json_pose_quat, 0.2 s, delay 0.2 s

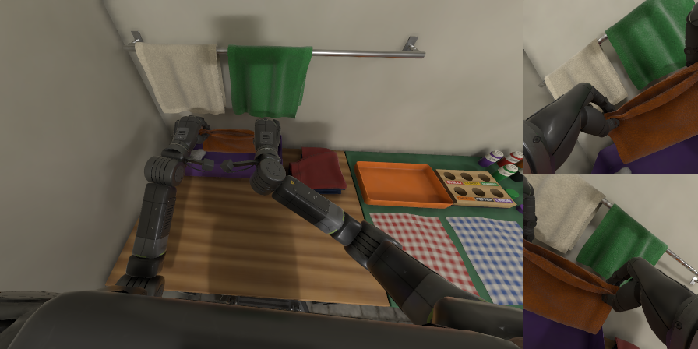R 549 55 1019, 76 12 -64, 65 0 76, 3, tips 16 32 125, 22 51 126, 6 51 126, -13 48 122, -28 86 110. L 546 238 1020, 77 -10 -64, -64 -1 -77, 3, tips 15 -33 125, 20 -50 125, 8 -51 126, -12 -47 122, -28 -49 109. Base. Head 5 52. Camera 73 8 1418, 60 5 -80, 9 -100 0
{"right": {"position": [0.549, 0.055, 1.019], "rotation": [0.260, 0.622, 0.658, 0.334], "gripper": 0.003, "thumb": [0.016, 0.032, 0.125], "index": [0.022, 0.051, 0.126], "middle": [0.006, 0.051, 0.126], "ring": [-0.013, 0.048, 0.122], "little": [-0.028, 0.086, 0.110]}, "left": {"position": [0.546, 0.238, 1.020], "rotation": [0.267, -0.628, 0.651, -0.333], "gripper": 0.003, "thumb": [0.015, -0.033, 0.125], "index": [0.020, -0.050, 0.125], "middle": [0.008, -0.051, 0.126], "ring": [-0.012, -0.047, 0.122], "little": [-0.028, -0.049, 0.109]}, "base": [0.000, 0.000, 0.000], "head": [0.087, 0.906]}

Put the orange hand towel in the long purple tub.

{"right": {"position": [0.590, 0.055, 1.006], "rotation": [0.263, 0.621, 0.658, 0.336], "gripper": 0.000, "thumb": [0.019, 0.069, 0.107], "index": [0.019, 0.032, 0.116], "middle": [0.005, 0.041, 0.120], "ring": [-0.012, 0.047, 0.122]}, "left": {"position": [0.589, 0.238, 1.009], "gripper": 0.000, "thumb": [0.020, -0.071, 0.107], "index": [0.019, -0.031, 0.116], "middle": [0.005, -0.039, 0.119], "ring": [-0.012, -0.048, 0.122]}}
